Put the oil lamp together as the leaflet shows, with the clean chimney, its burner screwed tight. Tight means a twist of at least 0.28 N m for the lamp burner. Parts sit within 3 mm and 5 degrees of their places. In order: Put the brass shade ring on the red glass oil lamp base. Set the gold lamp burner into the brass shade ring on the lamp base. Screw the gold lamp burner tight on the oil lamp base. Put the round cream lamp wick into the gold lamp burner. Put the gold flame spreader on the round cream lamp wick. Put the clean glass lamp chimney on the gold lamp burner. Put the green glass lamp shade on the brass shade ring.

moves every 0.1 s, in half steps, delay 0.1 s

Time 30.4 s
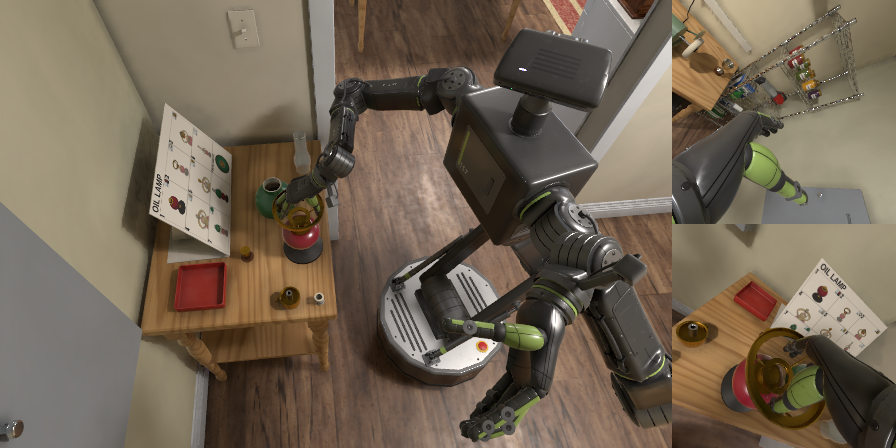C557 R476757424500600500400500494089t515501626i524606624m506605626r490540566l479539560e510719502 L540631281403498478480462590096t515512623i521394624m504394625r487393622l472396602e623679291

Rt505465487
Rt505465486
Rt505464486
Rt506464485
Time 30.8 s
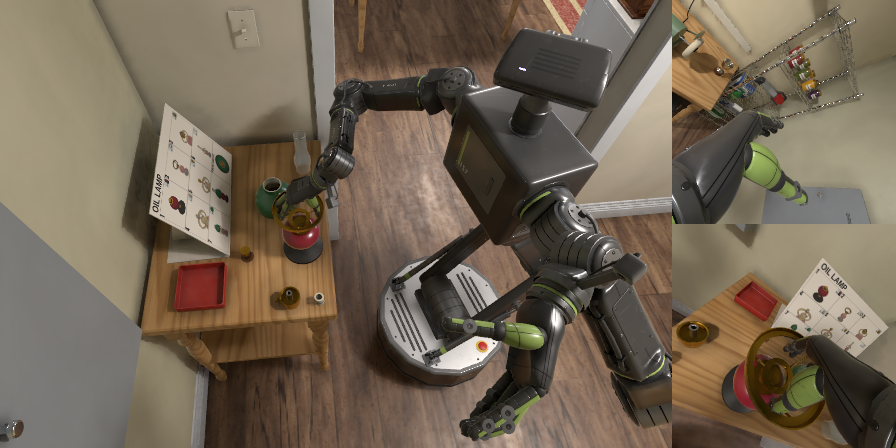C557 R476757424500600500400500494089t515500626i524606624m506603626r490540566l479539560e510720502 L540631282403498478480462590096t515512623i521394624m504394625r487393622l472396602e623679291

R500498504t506463485m498530487
Rt505463484
hold
Rt506464484
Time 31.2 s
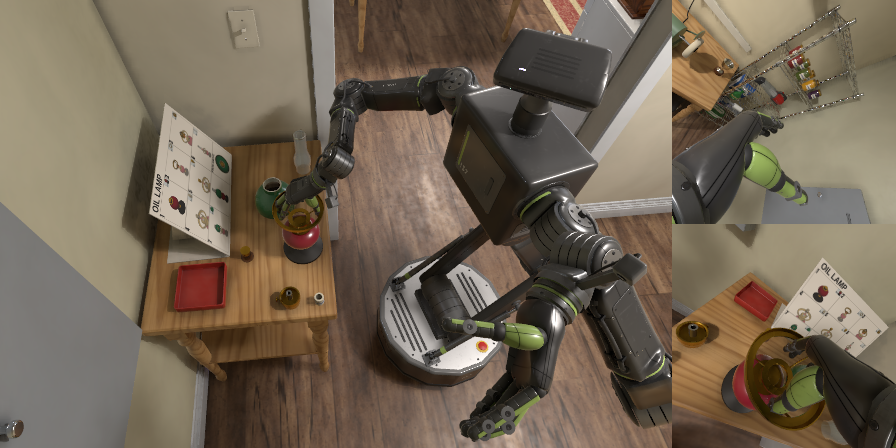C557 R476757424500600500400500494090t516499626i524606624m507602626r490540566l479539560e510720502 L540631282403498478480462590096t515512623i521394624m504394625r487393622l472396602e623679291

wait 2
Rt506467485m498531487
hold
Rm497532487
hold
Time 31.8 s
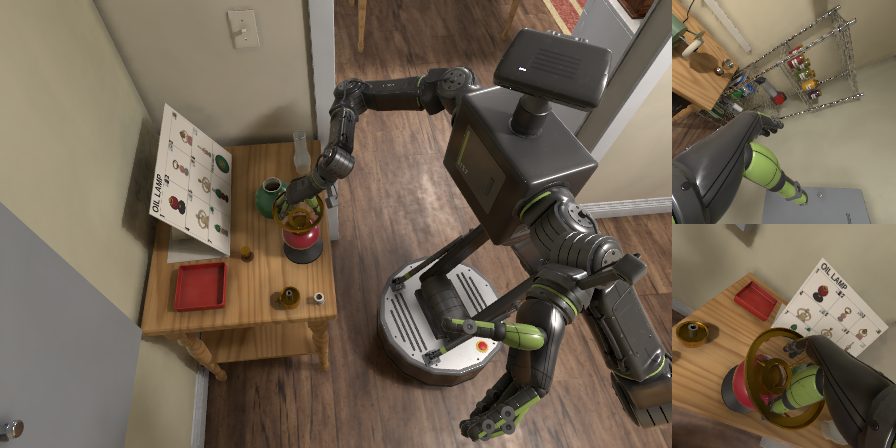C557 R476757424500600500400500494092t517497626i524606624m506603626r490540566l479539560e510720502 L540631282403498478480462590096t515512623i521394624m504394625r487393622l472396602e623679291

Rt505467485
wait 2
R501500498496500498500
R502502492493500496500
R502506492
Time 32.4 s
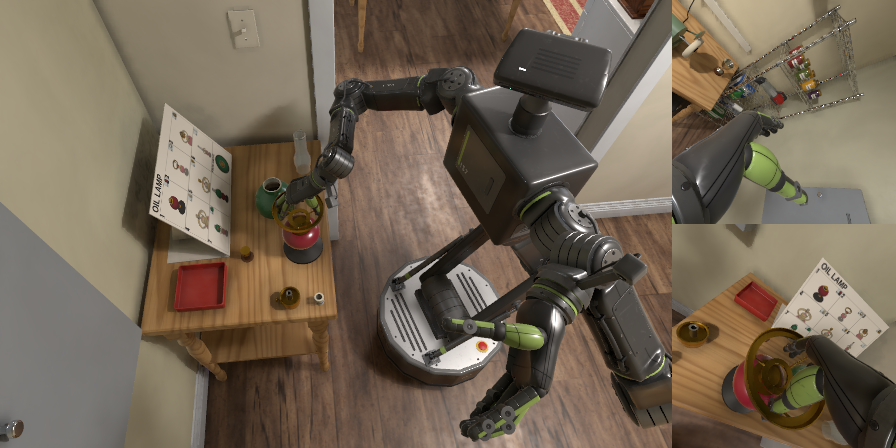C557 R476758423501600498400501494094t516496625i524606624m506603627r490540566l479539560e510720502 L540631282403498478480462590096t515512623i521394624m504394625r487393622l472396602e623679291

R502510496
R502512501t505468485
R501512503t504468485
R501508503
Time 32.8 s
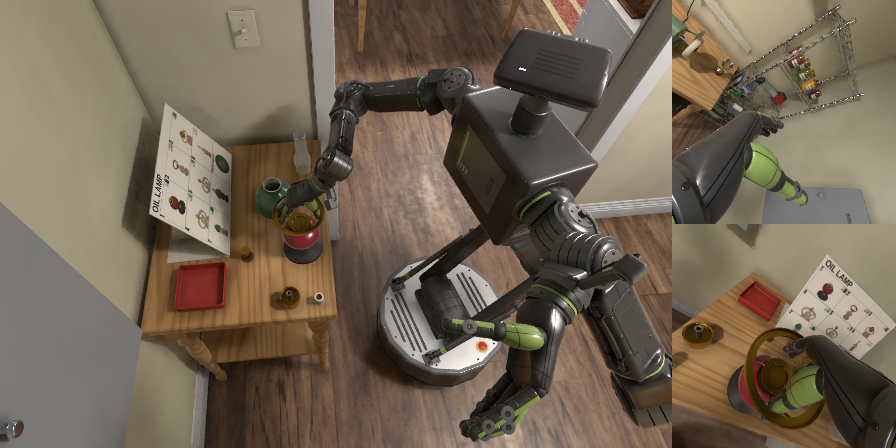C557 R476760422502600497400502494094t516496625i524606624m506603627r490540566l479539560e511721502 L540631282403498478480462590096t515512623i521394624m504394625r487393622l472396602e623679291

Rt504468485
Rt503468486
Rt503469486
Rt503468486
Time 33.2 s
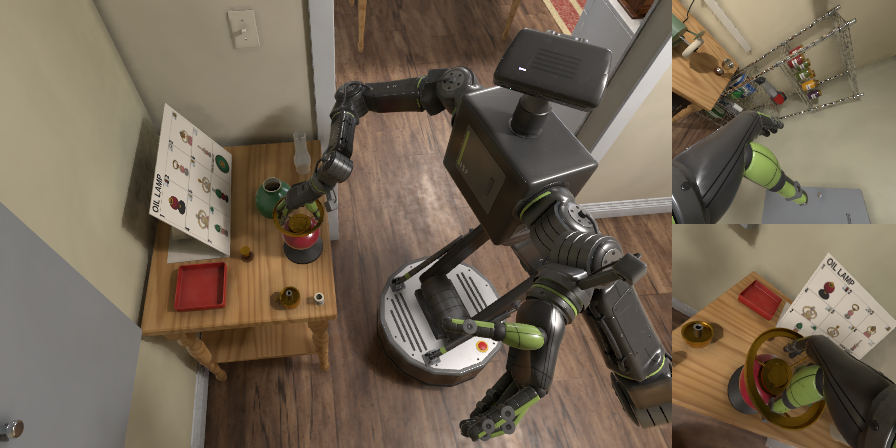C557 R476761422502600497400502494093t515496625i524606624m506603627r490540566l479539560e511722502 L540631282403498478480462590096t515512623i521394624m504394625r487393622l472396602e623679291

hold
R501504503
R501514503t504472489i500498501m498527490
R501514503t501498497i500485501m500498498
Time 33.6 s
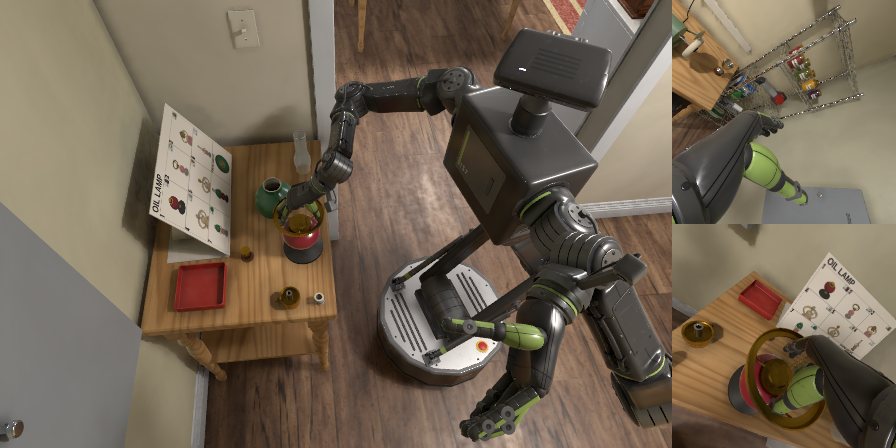C557 R476762422502600497400502494090t514499626i524606624m506603627r490540566l479539560e511722502 L540631282403498478480462590096t515512623i521394624m504394625r487393622l472396602e623679291

Rt501503498i500486501m500493499
Rt500505499i500489500m500491499
Rt499505499i500498499m500488500
Rt499504499i500496500m500489500
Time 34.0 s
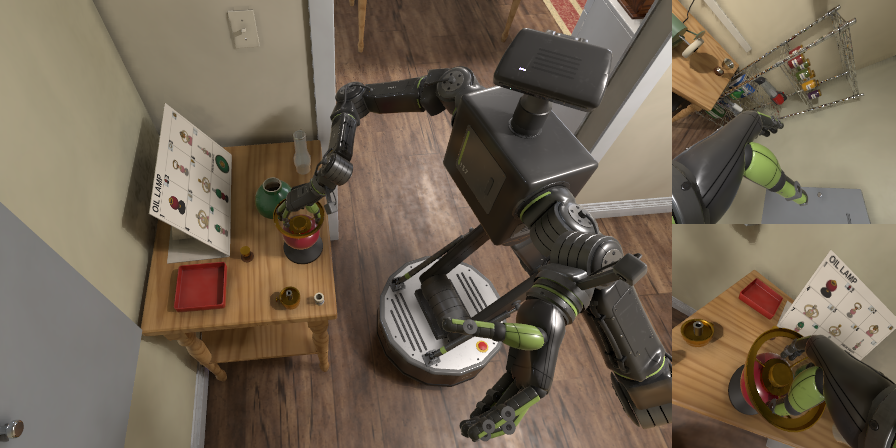C557 R476764422502600497400502494073t515505625i524590626m506596625r490540566l479539560e512723502 L540631282403498478480462590096t515512623i521394624m504394625r487393622l472396602e623679291

Rt500501499i500496500m500495500
Rt500499500i500499500
Rt501515499i500491500m500492499r500500498l500500498
R501494503t502531495i499484499m500484497r500500497l501500497
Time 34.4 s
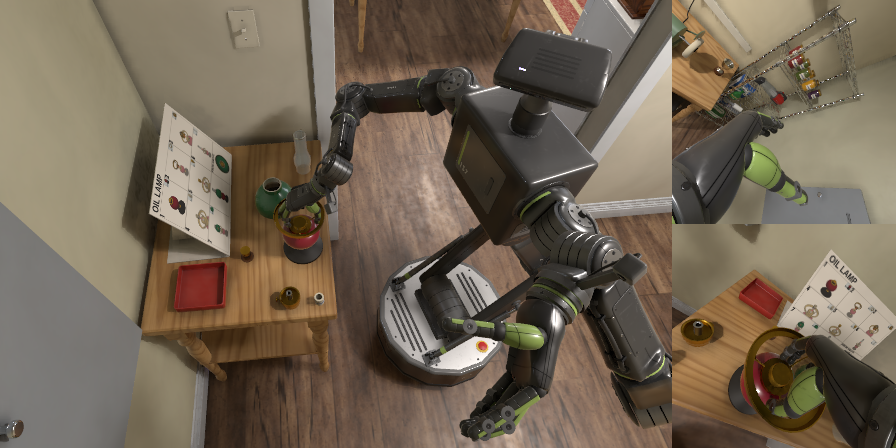C557 R476764422502600497400502494065t515508625i524587625m506588625r490540566l479539560e512723502 L540631282403498478480462590096t515512623i521394624m504394625r487393622l472396602e623679291

R502480501t502534493i499481498m500482497r500500497
R501464498t499487500i500506500m500505501r500500502l500500501
R499454493498498499500t498474503m500512502r500500502
R494452481t499479503i501508501m500506502l500500502
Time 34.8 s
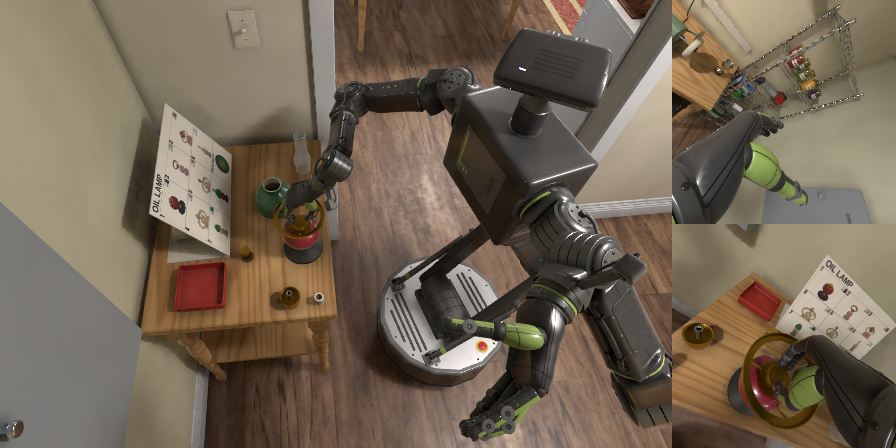C557 R476757421502600496400502493049t515518624i523581626m506582625r490540565l479539559e510721501 L540631282403498478480462590096t515512623i521394624m504394625r487393622l472396602e623679291

R487456455500496500500t500489501i500505500m500505501r500500501e473480452
R483468430502494501500t500493500i500505500m500504500
R481494416502490501500t500492500i500508500m500508500
R481522411502488501500i500504500m500505500
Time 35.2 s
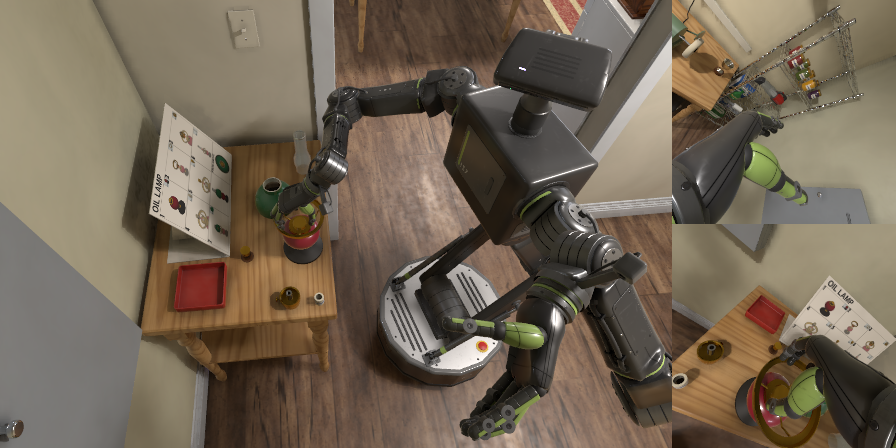C557 R472752407503600498401502489067t515506624i524588626m506588625r490540566l479539560e505718487 L540631282403498478480462590096t515512623i521394624m504394625r487393622l472396602e623679291

R485540413503488504500t500493500i500507500m500507500
R488548419503488504500t500494500i500506500m500506500
R490558425501488503500t500495500
R493568431499488502500e509518439
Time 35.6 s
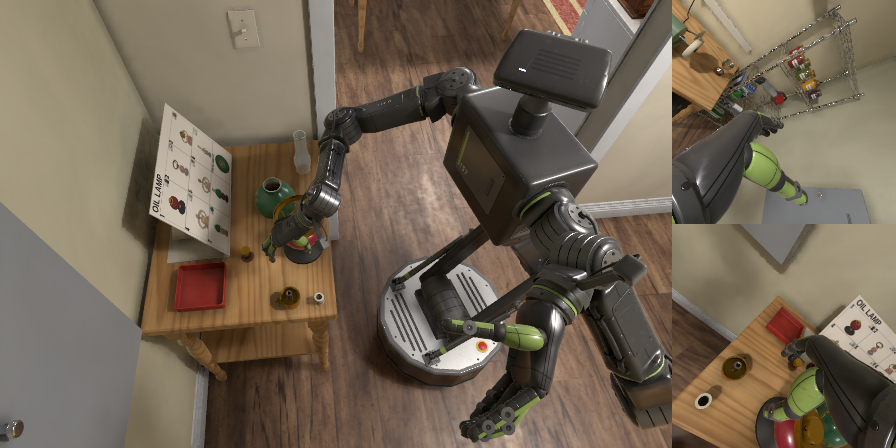C557 R469760391502600500402502481081t515499624i524595626m506595626r490540566l479539560e504721474 L540631281403498478480462590096t515512623i521394624m504394625r487393622l472396602e623679291

R496574444499490502500
R497572458501492503500
R500562475
R501544489499496502500
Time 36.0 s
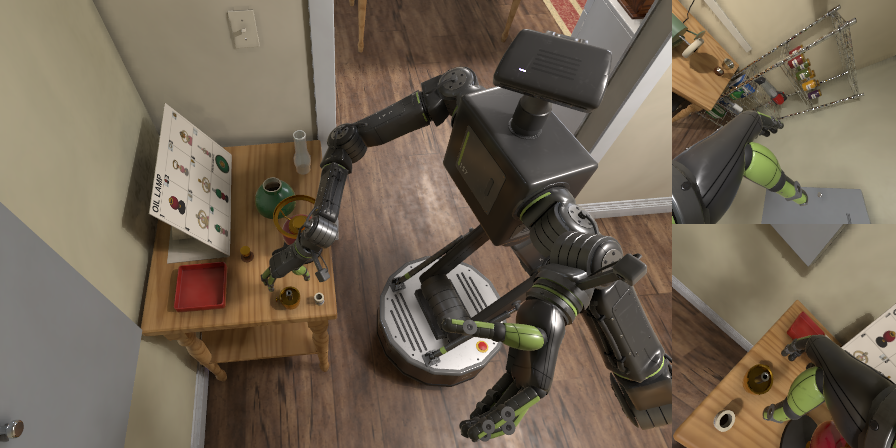C557 R468776379501600501403502474083t515497624i524596626m506596625r490540566l479539560e507725462 L540631282403498478480462590096t515512623i521394624m504394625r487393622l472396602e623679291

R501522498
hold
hold
hold
R501512503t500501500i500501500
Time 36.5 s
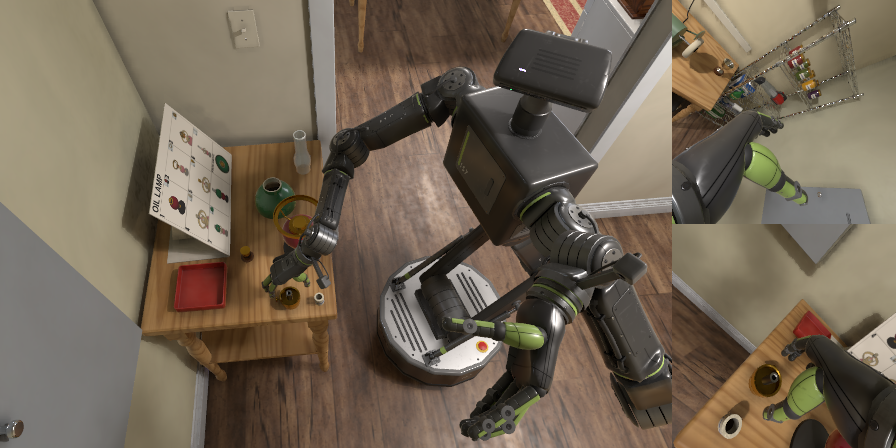C557 R468780377501600501404501473083t515497624i524596626m506596625r490540566l479539560e508728460 L540631282403498478480462590096t515512623i521394624m504394625r487393622l472396602e623679291

R500528500497500501500t500506501i500498500m500497500r500500499l500500499
R501536498t500504500i500496500r500501500l501500500
R500536500t500506501i500498500r500500499
R500534500t500501500i500497500m500497500r500500501l500500501
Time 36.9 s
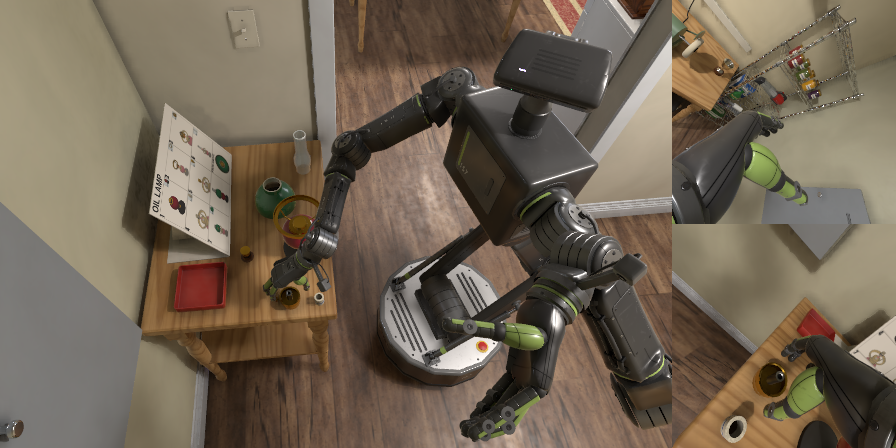C557 R468785377501600500404500473077t515501625i524594626m506594625r490540566l479539559e510730460 L540631282403498478480462590096t515512623i521394624m504394625r487393622l472396602e623679291

R502528501t500504500m500497500r499500500l499500500
R502512501t500512500i500494501m500493500r500500498l500500498
Rt500501500i500499500m500498500r500500499l501500500
R501498503t500496500m500501500r500500501l501500500
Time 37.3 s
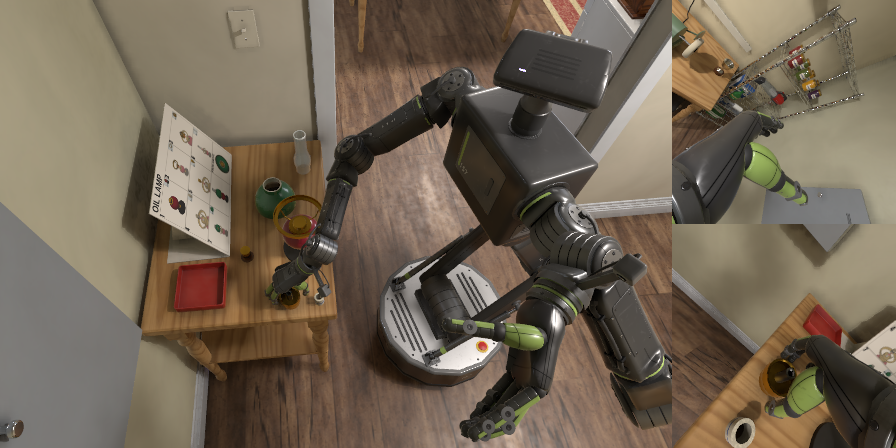C557 R468791377500600500404500473068t515507625i524590626m506590626r490540565l478539559e512732458 L540631282403498478480462590096t515512623i521394624m504394625r487393622l472396602e623679291

Rt500500499i500499499m500501500l500500501
Rt500500499i500497499
Rt500502500i500496500
Rt500504500i500495500
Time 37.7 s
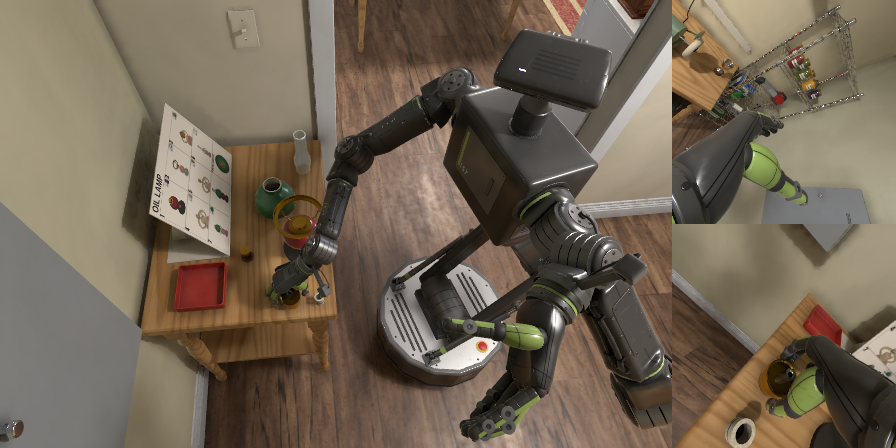C557 R468792377500600500404500473066t515508624i524587625m506590626r490540566l479539560e512732458 L540631282403498478480462590096t515512623i521394624m504394625r487393622l472396602e623679291

Ri500494500
Rt500503500i500495500
Rt500503500i500495500
Rt500504500i500499500
Rt500503500i500498500m500498500
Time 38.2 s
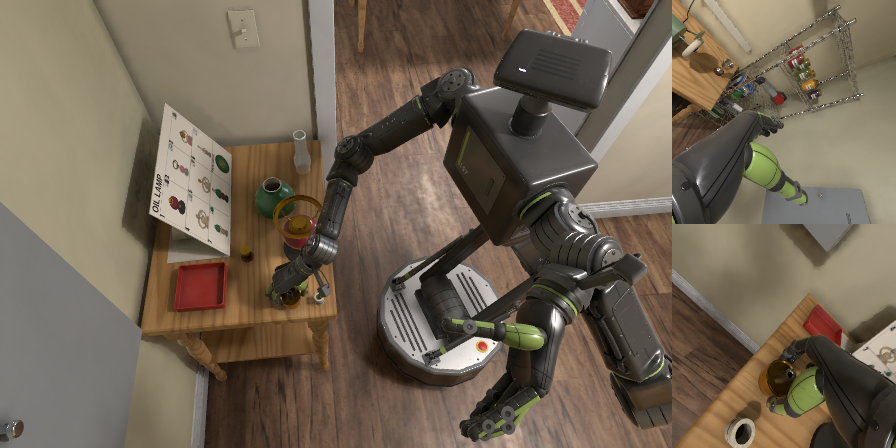C557 R468792377500600500404500473059t515511625i524581625m506590626r490540566l479539560e512732458 L540631282403498478480462590096t515512623i521394624m504394625r487393622l472396602e623679291

Rt500511499i499494500m500494499r500500498l500500498
Rt501519497i499490499m500490498r500500497l501500497
Rt501521497i499489499m500490499r500500497
Rt502522496i499488498m500488498r500500497l501501497
Ri499485498m500490499r500500497
Rt502521496i499483498r500500497l500500498
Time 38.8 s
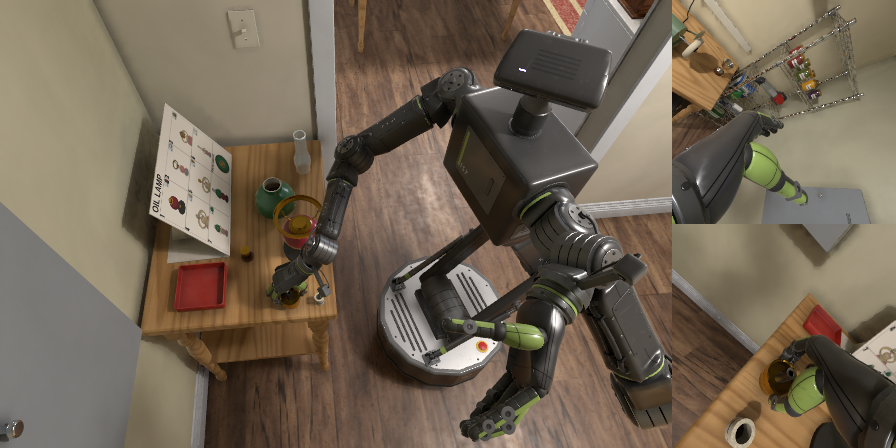C557 R468792377500600500404500473052t515515624i524582625m506583625r490540563l479539556e512732458 L540631282403498478480462590096t515512623i521394624m504394625r487393622l472396602e623679291

Rr500500497l500500498
hold
R502494501t503522496i498485498r500501497l500501498
R502480501e493488501
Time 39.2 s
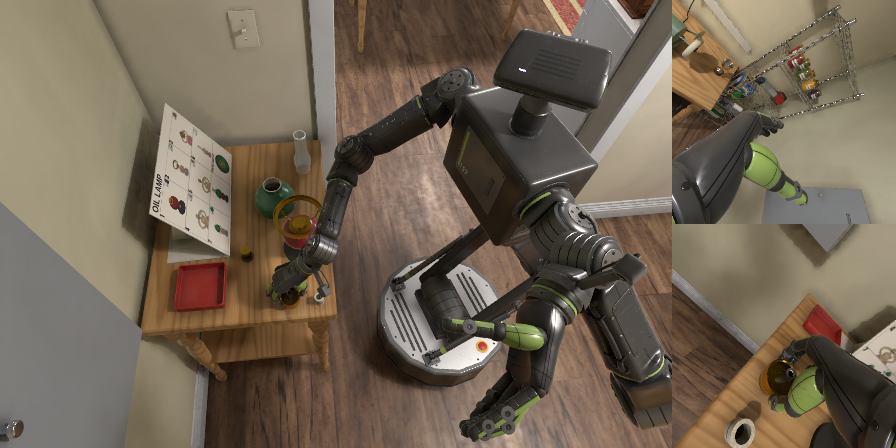C557 R468792377500600500404500473052t515514624i525581625m506582625r490540559l479540553e512732458 L540631282403498478480462590096t515512623i521394624m504394625r487393622l472396602e623679291

R502460501e487480502
R503438504499498502500m500494499r500501499l500501499e483476511
R505422507497494501500e480472517
R507408513500484500500
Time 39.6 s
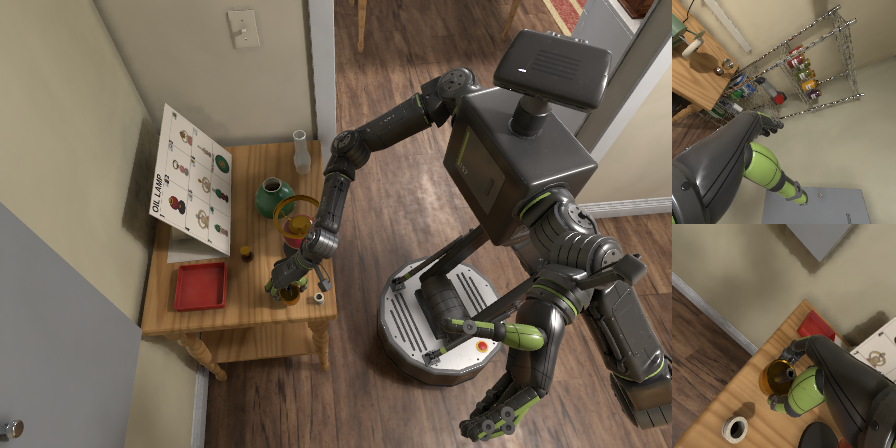C557 R468780377500600499404499471052t515514624i524581625m506582625r490541557l478541552e508727462 L540631282403498478480462590096t515512623i521394624m504394625r487393622l472396602e623679291

R510400515501474498500r500501499l500500499
R512404520501470498500
R513410527498466499500
R513420532498464499500e484462552
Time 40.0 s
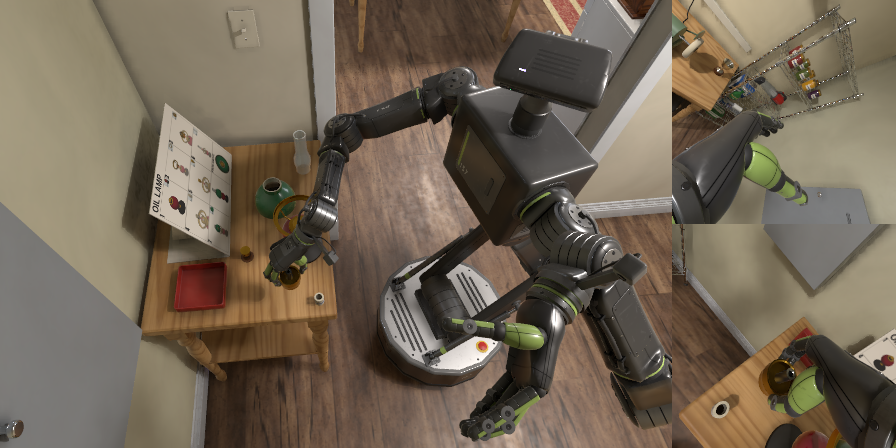C557 R470762380500600499412500453052t515515624i524581625m506582625r490542556l478541551e504721468 L540631282403498478480462590096t515512623i521394624m504394625r487393622l472396602e623679291

R513430536501464498500e486460552
R512434542501464498500
R511442549501464498500
R509452557498464499500
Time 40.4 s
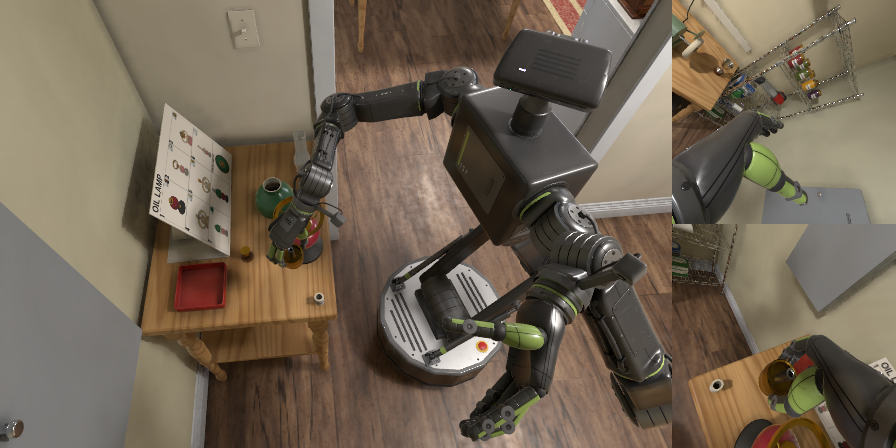C557 R473747389501600500428500431052t515515624i524581625m506582625r490542556l478541551e502713480 L540631282403498478480462590096t515512623i521394624m504394625r487393622l472396602e623679291

R505458564498464499500
R503470572501466498500
R502484578501466498500
R499506583501464498500
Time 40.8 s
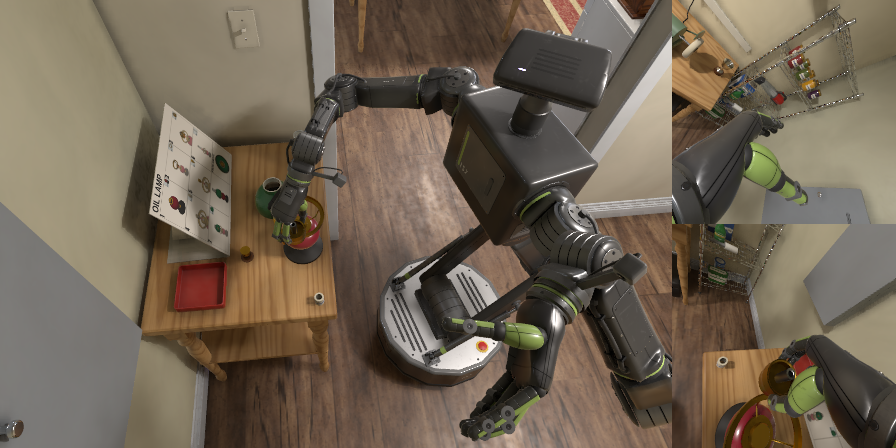C557 R474740403501600500449500414052t515515624i524581625m506582625r490542556l478541551e503709494 L540631282403498478480462590096t515512623i521394624m504394625r487393622l472396602e623679291

R496522584500466500500
R496538572498472499500
R496548554501478498500
R497548532501486498500
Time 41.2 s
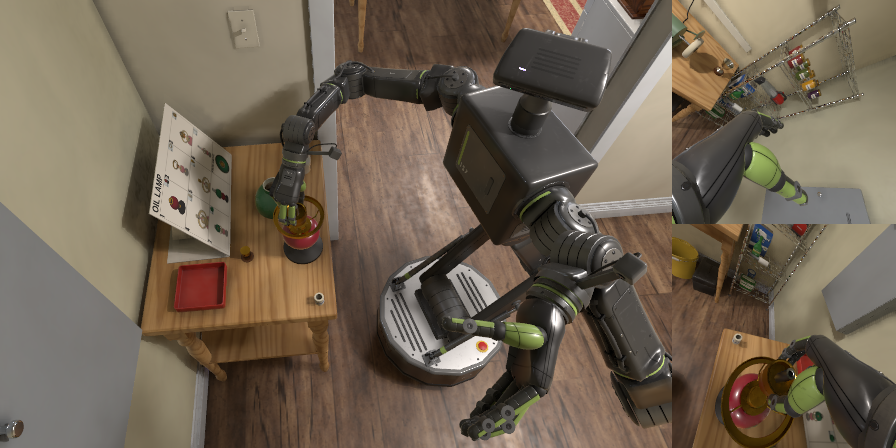C557 R473746419501600500470500405052t515515624i524581625m506582625r490542556l478541551e510710509 L540631282403498478480462590096t515512623i521394624m504394625r487393622l472396602e623680291

R499536515500492500500
R501520507
Rt504522496i498484498r499501500
hold
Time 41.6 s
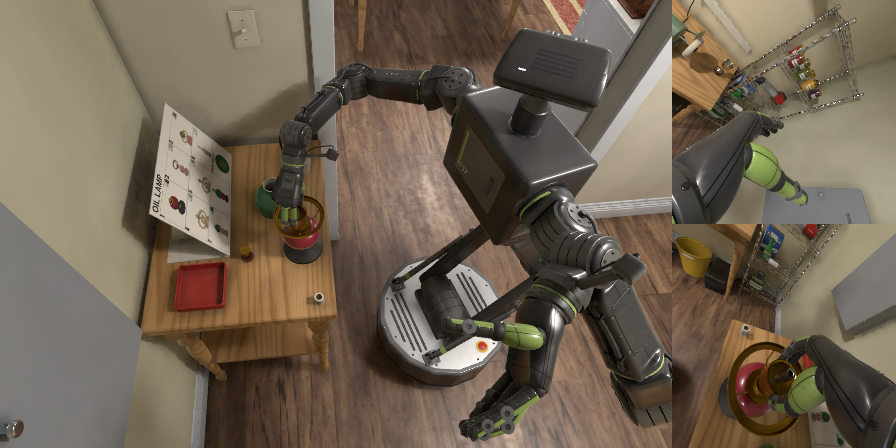C557 R472753422501600500475500403052t515515624i524581625m506582625r490542556l478541551e512712512 L539631282403498478480462590096t515512623i521394624m504394625r487393622l472396602e623679291

hold
R506502505499500502500
R509506505498500504500
R507508504
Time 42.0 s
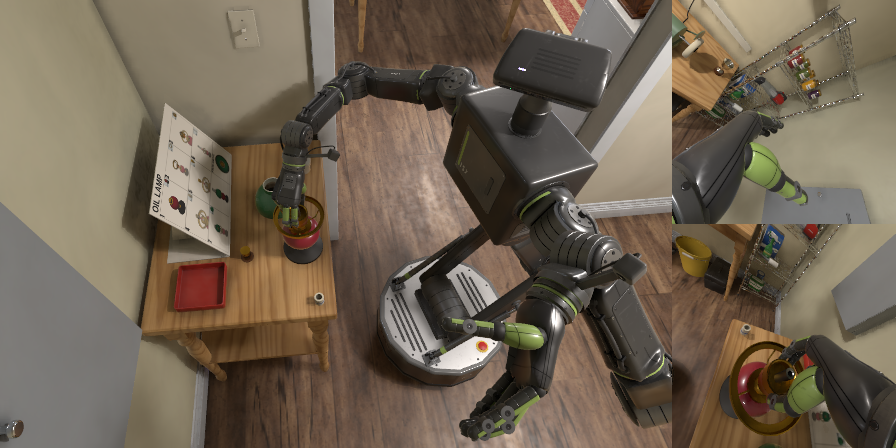C557 R473753422501600500475500403052t517515624i524581626m506582625r490543556l478541551e513713512 L540631282403498478480462590096t515512623i521394624m504394625r487393622l472396602e623679291

R504510502
R501512503e501498503
R502512501t501522496
R502510501
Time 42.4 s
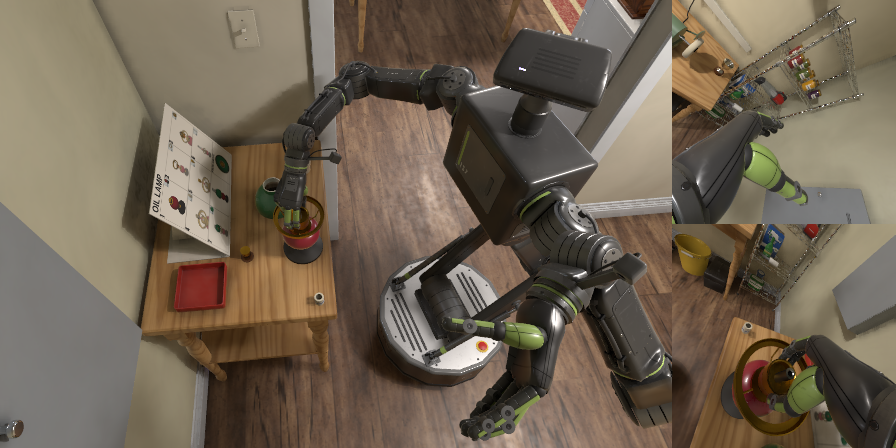C557 R474756422500600499475499403052t517515624i524581626m506582625r490543556l478541551e513713513 L540631282403498478480462590096t515512623i521394624m504394625r487393622l472396602e623679291

R504510502
R501504503
R502500501
hold
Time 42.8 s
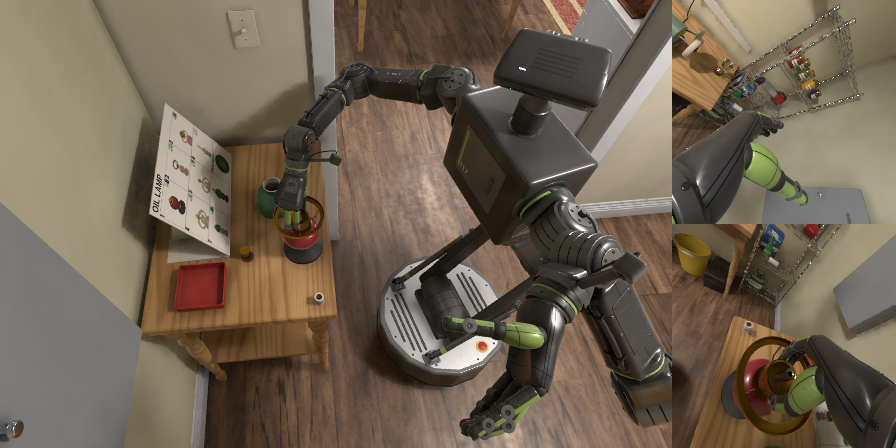C557 R474758423500600499475499403052t516514624i524581626m506582625r490543556l478541551e514713513 L540631282403498478480462590096t515512623i521394624m504394625r487393622l472396602e623679291

hold
R502500501500520500500
R504500502500544500500
R502500501502564501500e507514504
R502500501502578501500
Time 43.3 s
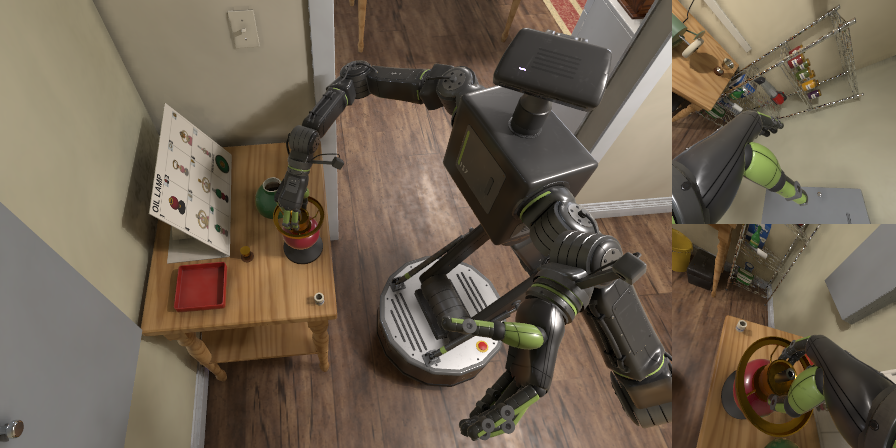C557 R474758423500600499460499408052t515514624i524581626m506582625r490543556l478541551e514714514 L540631282403498478480462590096t515512623i521394624m504394625r487393622l472396602e623679291

R500500500501590503500
R500500500501596503500
R498500499500598500500
R498500499500600500500
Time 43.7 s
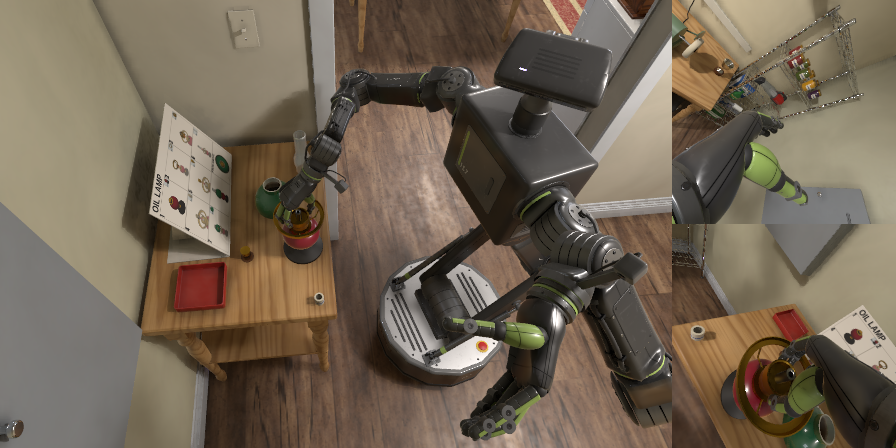C557 R474758422499600500413499451052t515514624i525580626m506582625r490543556l478541551e514719509 L540631282403498478480462590096t515512623i521394624m504394625r487393622l472396602e623680291

R498500499502584501500
R498500499502558501500t504521497i497487498m501495499
R499500502502532501500t502509499i499494499m500498499
R499500502502512501500t501500500i500501500m500501500
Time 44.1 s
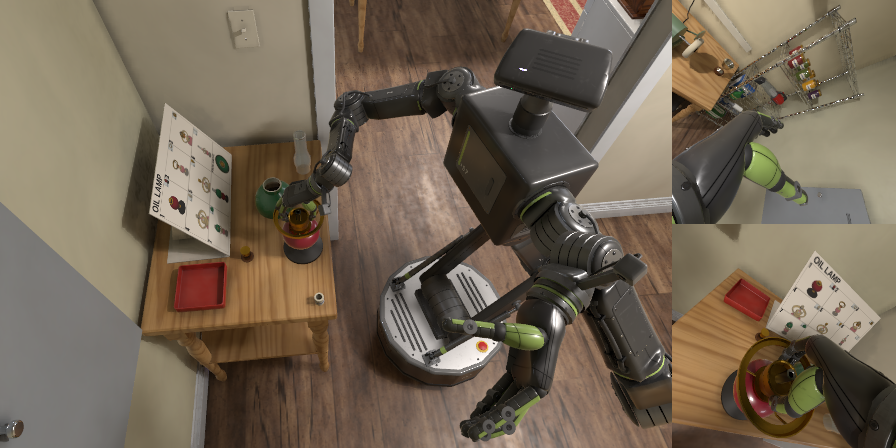C557 R474758422499600500400499509052t514514624i524580626m506582625r490543556l478541551e510726495 L540631282403498478480462590096t515512623i521394624m504394625r487393622l472396602e623680291

Rt501498500i501503500m500503500
Rt501496500i500505500m500505500
Rt501492500i500508500m500508500r500499502l500499501
Rt501492500m500505501r500500504l501498505
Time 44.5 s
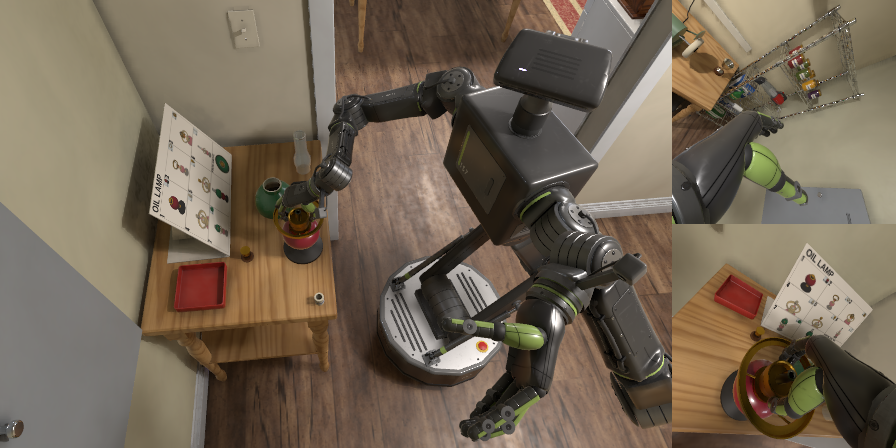C557 R473758422499600501401499514060t514510624i524584625m506584624r490543556l478541551e510726493 L540631282403498478480462590096t515512623i521394624m504394625r487393622l472396602e623680291

Rt501496500i500503500m501505501r500499504l500499504
Rr501497504l501499503
R503494504498486499500t500501500m501500500r500498504l501500502
R503486504498464499500m500499500r500499505l501500502
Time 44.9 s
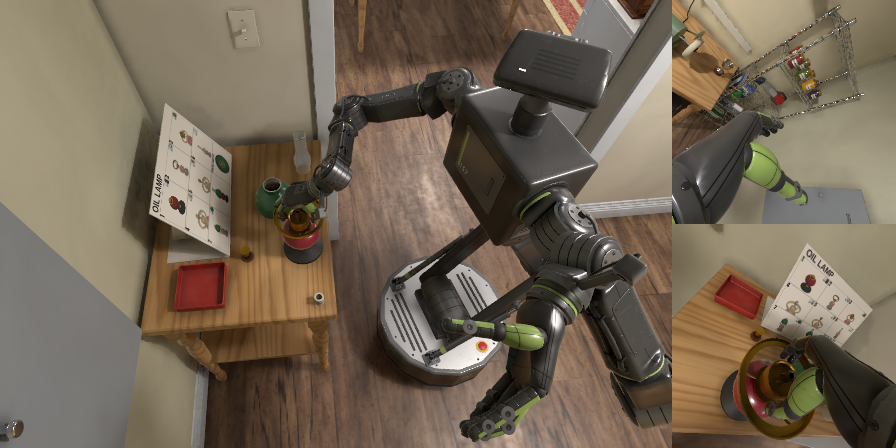C557 R473758422499600501401499513070t515504624i524589625m507590625r490540561l478539555e510726494 L540631282403498478480462590096t515512623i521394624m504394625r487393622l472396602e623680291

R502486505501438498500l500500502
R502488505501414498500l500500502e515462575
R502492505498402499500
R500494504496400498500l500500502
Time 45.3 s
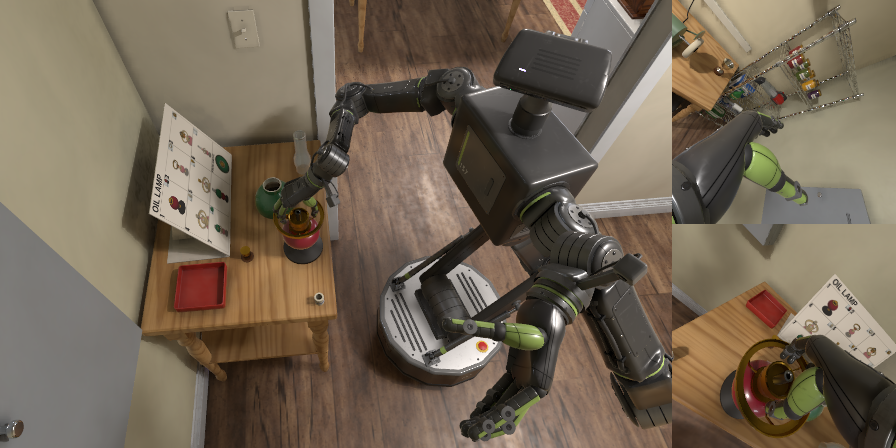C557 R474756422500600501408500461069t515505624i524589625m506589625r490540566l478539558e513719508 L540631282403498478480462590096t515512623i521394624m504394625r487393622l472396602e623679291

R500496504499402497500e510466541
R498496504498410499500l501500501
R499498502498416499500
R499498502498414499500
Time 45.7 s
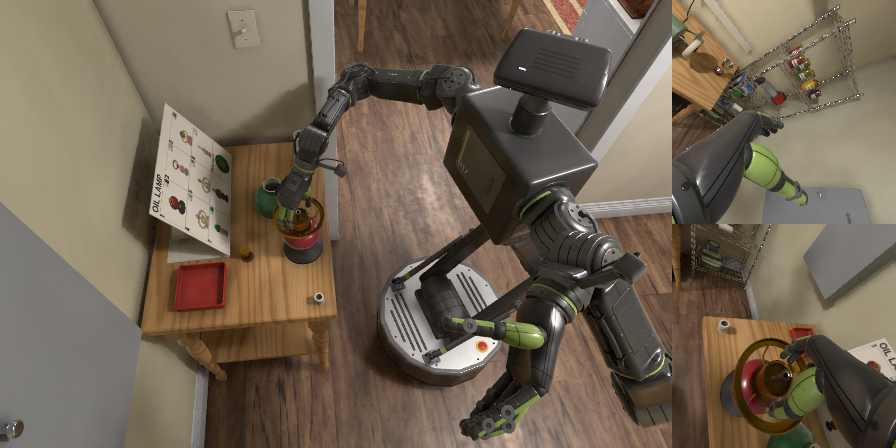C557 R474756423500600501455501411069t515505624i524589625m506589625r490540566l479539559e514714513 L540631282403498478480462590096t515512623i521394624m504394625r487393622l472396602e623680291

R501496503499412497500
R501496503499406497500
R500498500498400499500t500501500
R500500500498398499500t500507500i499497500m500497500
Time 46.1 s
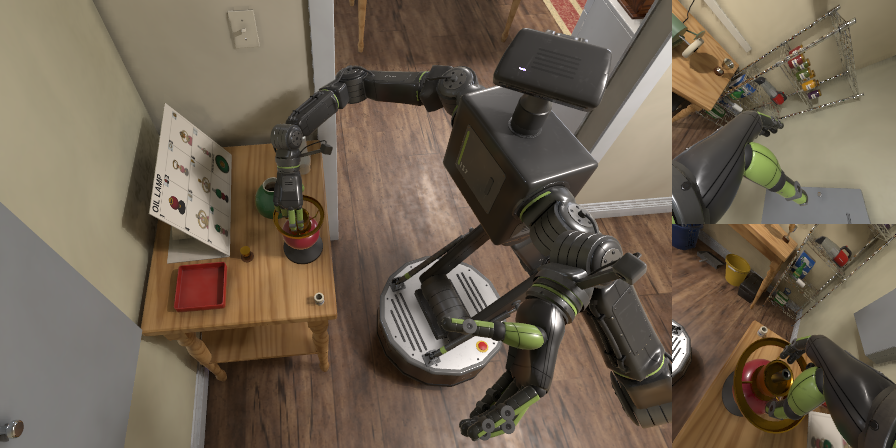C557 R473756423501600501512501401069t515505624i524589625m506589625r490540566l479540559e510714507 L540631282403498478480462590096t515512623i521394624m504394625r487393622l472396602e623679291

R502504501500404500500t500503500e464488413
R504508500500424500500t500508500i499496500m500496500r500500499l500500499
R504510502500448500500t500504500i500496500m500496500r500500501l500499500
R501506503500474500500t500504500i500495500m500495500
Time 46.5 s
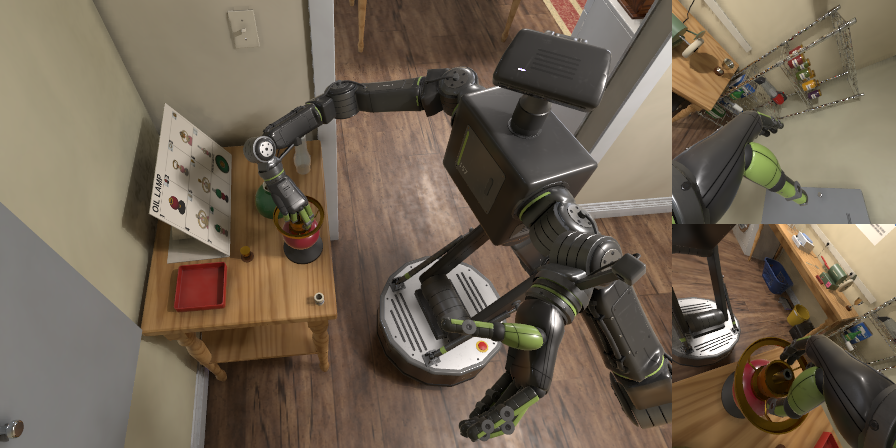C557 R473757422501600500573500432061t515509624i523586625m506586625r490540566l479539559e503712491 L539631281403498478480462590096t515512623i521394624m504394625r487393622l472396602e623680291

R501500503502492501500t500499500i500495500m500495500r500500501l500500501
Ri501500500m500495500
Rt500507500i500497500m500497500r500500499l500500499
R500500504t501516498i500493499m500494498r500500497l501500497
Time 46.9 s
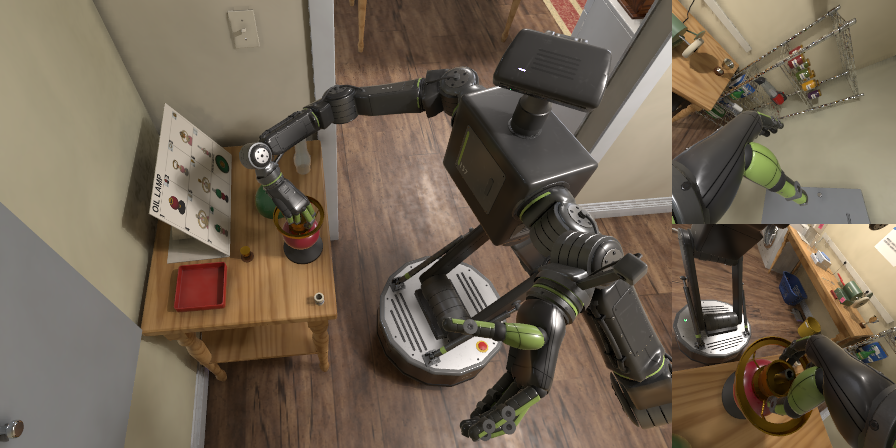C557 R473758422500600500581500441056t515511624i523582626m506581625r490540567l478539560e502712487 L540631282403498478480462590096t515512623i521394624m504394625r487393622l472396602e623680291

Rt501523497i499489499m500490498
Rt501521497r500500497l501501497
Rt501521497i499487499m500487498r500500497
Rr500500497l501500498
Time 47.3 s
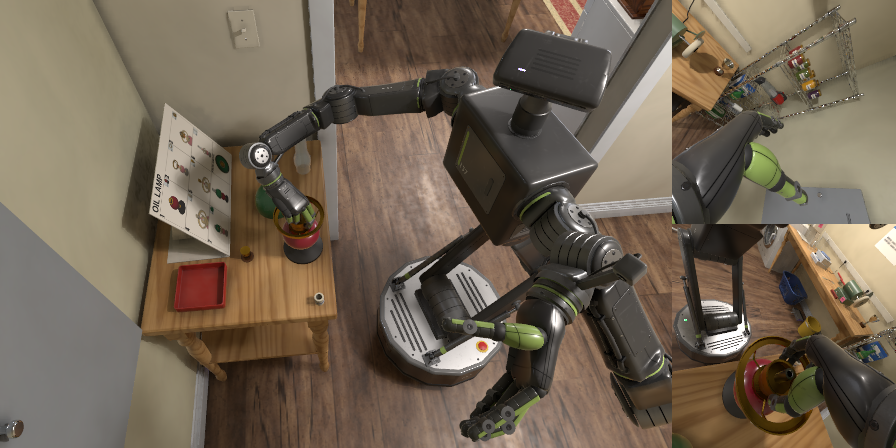C557 R473758423500600501581500441052t515514624i524582625m506581625r490540562l479540556e502712487 L540631282403498478480462590096t515512623i521394624m504394625r487393622l472396602e623680291

Rt502521496r500500497l500500498
R501500503500504500500
R500500504500522500500r500501497l500500498
R500500504500544500500
